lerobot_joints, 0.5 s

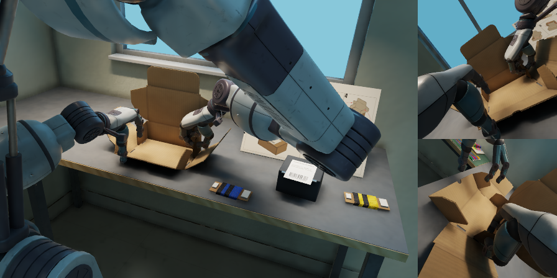R joints 44 38 -58 93 70 -51 -52, 621 -76 36, 22 -1 -98, 8 100 1, 0, tips 24 46 132, 28 64 135, 9 56 77. L joints -12 11 -22 125 -30 -46 37, 486 92 88, 47 0 -88, -88 -2 -47, 102, tips 18 13 152, 30 -88 154, 6 -130 154. Torso joints 566. Base. Camera -349 -413 575, 86 26 -44, 31 -95 5
{"right_j1.pos": 43.6, "right_j2.pos": 37.8, "right_j3.pos": -58.1, "right_j4.pos": 93.2, "right_j5.pos": 69.6, "right_j6.pos": -51.3, "right_j7.pos": -52.1, "right_grip.pos": 0, "right_thumb_x.pos": 23.9, "right_thumb_y.pos": 45.6, "right_thumb_z.pos": 132.4, "right_index_x.pos": 28.4, "right_index_y.pos": 63.9, "right_index_z.pos": 134.9, "right_middle_x.pos": 8.6, "right_middle_y.pos": 56.5, "right_middle_z.pos": 76.7, "left_j1.pos": -11.7, "left_j2.pos": 11.3, "left_j3.pos": -21.7, "left_j4.pos": 125.2, "left_j5.pos": -30.3, "left_j6.pos": -45.9, "left_j7.pos": 36.8, "left_grip.pos": 86, "left_thumb_x.pos": 17.9, "left_thumb_y.pos": 13.4, "left_thumb_z.pos": 151.5, "left_index_x.pos": 29.6, "left_index_y.pos": -88.3, "left_index_z.pos": 154.4, "left_middle_x.pos": 6.2, "left_middle_y.pos": -129.9, "left_middle_z.pos": 154.3, "t1.pos": 566.2, "forward.pos": 0.0, "left.pos": 0.0, "turn_left.pos": 0.0}

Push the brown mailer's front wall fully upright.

{"right_j1.pos": 43.5, "right_j2.pos": 37.4, "right_j3.pos": -58.3, "right_j4.pos": 92.3, "right_j5.pos": 69.8, "right_j6.pos": -51.1, "right_j7.pos": -52.8, "right_grip.pos": 0, "right_thumb_x.pos": 26.4, "right_thumb_y.pos": 62.5, "right_thumb_z.pos": 123.9, "right_index_x.pos": 31.2, "right_index_y.pos": 48.1, "right_index_z.pos": 124.5, "right_middle_x.pos": 8.6, "right_middle_y.pos": 55.8, "right_middle_z.pos": 78.0, "left_j1.pos": -6.4, "left_j2.pos": 13.3, "left_j3.pos": -23.6, "left_j4.pos": 120.8, "left_j5.pos": -30.6, "left_j6.pos": -46.9, "left_j7.pos": 40.6, "left_grip.pos": 86, "left_thumb_x.pos": 17.9, "left_thumb_y.pos": 12.9, "left_thumb_z.pos": 151.3, "left_index_x.pos": 30.3, "left_index_y.pos": -88.8, "left_index_z.pos": 154.4, "left_middle_x.pos": 6.2, "left_middle_y.pos": -129.4, "left_middle_z.pos": 154.0, "t1.pos": 565.8, "forward.pos": 0.0, "left.pos": 0.0, "turn_left.pos": 0.0}
